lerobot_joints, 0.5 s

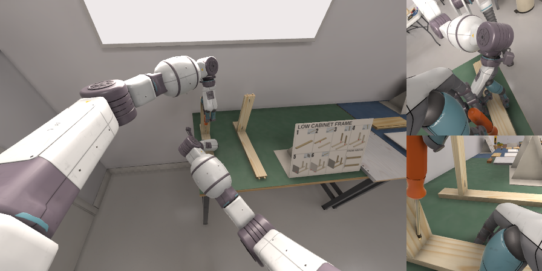R joints 33 0 -39 84 -33 -94 125, 724 -5 821, 53 9 -84, 15 -99 -1, 34, tips 21 20 153, 21 94 154, 9 56 79. L joints 90 13 -84 57 -79 95 61, 780 2 1025, 28 2 -96, 91 31 27, 22, tips 27 -38 151, 35 -87 155, 8 -75 152. Torso joints 556. Base. Head 2 46. Camera 126 3 1537, 69 3 -72, 4 -100 0
{"right_j1.pos": 32.6, "right_j2.pos": -0.4, "right_j3.pos": -38.6, "right_j4.pos": 84.3, "right_j5.pos": -33.1, "right_j6.pos": -94.3, "right_j7.pos": 124.9, "right_grip.pos": 29, "right_thumb_x.pos": 20.7, "right_thumb_y.pos": 20.2, "right_thumb_z.pos": 153.1, "right_index_x.pos": 21.4, "right_index_y.pos": 93.9, "right_index_z.pos": 154.5, "right_middle_x.pos": 8.7, "right_middle_y.pos": 55.5, "right_middle_z.pos": 78.9, "left_j1.pos": 90.4, "left_j2.pos": 13.4, "left_j3.pos": -84.4, "left_j4.pos": 56.7, "left_j5.pos": -79.4, "left_j6.pos": 94.8, "left_j7.pos": 60.8, "left_grip.pos": 19, "left_thumb_x.pos": 27.2, "left_thumb_y.pos": -38.3, "left_thumb_z.pos": 151.5, "left_index_x.pos": 34.6, "left_index_y.pos": -86.5, "left_index_z.pos": 154.9, "left_middle_x.pos": 8.4, "left_middle_y.pos": -75.4, "left_middle_z.pos": 152.0, "t1.pos": 555.8, "forward.pos": 0.0, "left.pos": 0.0, "turn_left.pos": 0.0, "pan.pos": 2.1, "tilt.pos": 45.9}

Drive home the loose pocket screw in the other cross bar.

{"right_j1.pos": 32.5, "right_j2.pos": -0.3, "right_j3.pos": -38.6, "right_j4.pos": 84.3, "right_j5.pos": -33.1, "right_j6.pos": -94.4, "right_j7.pos": 124.8, "right_grip.pos": 16, "right_thumb_x.pos": 22.9, "right_thumb_y.pos": 49.2, "right_thumb_z.pos": 147.2, "right_index_x.pos": 25.9, "right_index_y.pos": 65.0, "right_index_z.pos": 148.3, "right_middle_x.pos": 8.7, "right_middle_y.pos": 55.6, "right_middle_z.pos": 78.9, "left_j1.pos": 90.7, "left_j2.pos": 15.1, "left_j3.pos": -85.3, "left_j4.pos": 61.4, "left_j5.pos": -81.4, "left_j6.pos": 93.1, "left_j7.pos": 63.8, "left_grip.pos": 16, "left_thumb_x.pos": 21.5, "left_thumb_y.pos": -39.5, "left_thumb_z.pos": 153.4, "left_index_x.pos": 33.6, "left_index_y.pos": -78.0, "left_index_z.pos": 154.9, "left_middle_x.pos": 9.4, "left_middle_y.pos": -76.4, "left_middle_z.pos": 154.7, "t1.pos": 555.8, "forward.pos": 0.0, "left.pos": 0.1, "turn_left.pos": 0.0, "pan.pos": 2.1, "tilt.pos": 45.9}
